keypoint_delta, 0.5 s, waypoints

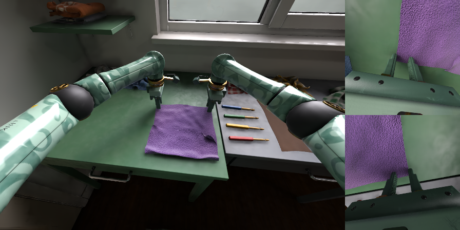R 182 419 430, 0 100 1, 10 -1 100, 29. L -68 418 453, 1 100 1, -8 1 -100, 29. Base. Head 5 48. Camera 1198, 0 74 67, 100 0 0

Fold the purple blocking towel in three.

R500507500 L500507500 B500500500
